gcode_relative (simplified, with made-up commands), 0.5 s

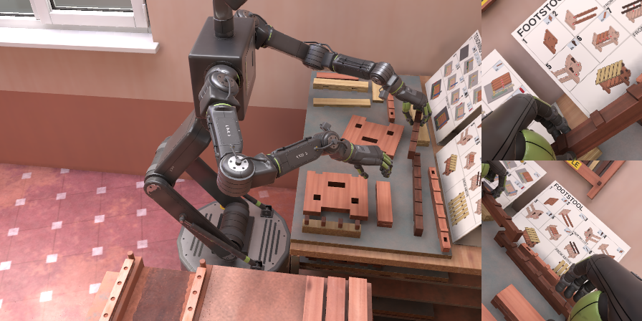R 521 -265 939, 33 10 -94, 90 28 34, 37, tips 15 21 124, 21 73 126, 4 72 125, -12 73 121, -28 75 109. L 688 80 891, 24 -5 -97, -95 19 -25, 18, tips 16 -30 124, 24 -63 125, 7 -63 125, -10 -43 56, -22 -42 51. Base. Camera 354 -1440 1972, -16 74 -65, 98 17 -4

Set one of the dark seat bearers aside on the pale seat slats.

T1 G91 G1 X-0.3 Y0.0 Z0.4
T2 G91 G1 X28.5 Y27.9 Z-18.4 A0.0 B-0.2 C11.5 S3.0
